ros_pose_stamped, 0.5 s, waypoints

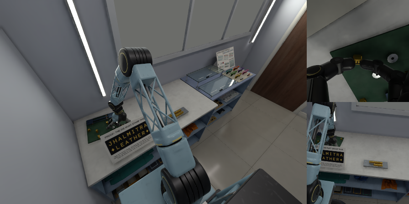R 703 67 831, 0 0 -100, 48 88 0, 9, tips 0 -18 158, 30 123 159, 0 14 159, -30 122 159. Base. Camera 11 161 1731, 62 -37 -69, -52 -86 0
pose: {position: {x: 0.7031, y: 0.0673, z: 0.8307}, orientation: {x: 0.246, y: 0.969, z: 0.001, w: 0.001}}
gripper: {position: 0.0089}
thumb: {thumb_x: 0.0000, thumb_y: -0.0178, thumb_z: 0.1576}
index: {index_x: 0.0303, index_y: 0.1226, index_z: 0.1588}
middle: {middle_x: 0.0000, middle_y: 0.0144, middle_z: 0.1593}
ring: {ring_x: -0.0303, ring_y: 0.1222, ring_z: 0.1590}
base: {forward: 0.0000, left: 0.0000, turn_left: 0.000}

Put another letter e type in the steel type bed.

pose: {position: {x: 0.7035, y: 0.0659, z: 0.8630}, orientation: {x: 0.251, y: 0.968, z: 0.001, w: 0.001}}
gripper: {position: 0.0000}
thumb: {thumb_x: 0.0000, thumb_y: -0.0126, thumb_z: 0.1557}
index: {index_x: 0.0303, index_y: 0.1121, index_z: 0.1664}
middle: {middle_x: 0.0000, middle_y: 0.0075, middle_z: 0.1564}
ring: {ring_x: -0.0303, ring_y: 0.1134, ring_z: 0.1658}
base: {forward: 0.0002, left: 0.0000, turn_left: 0.000}
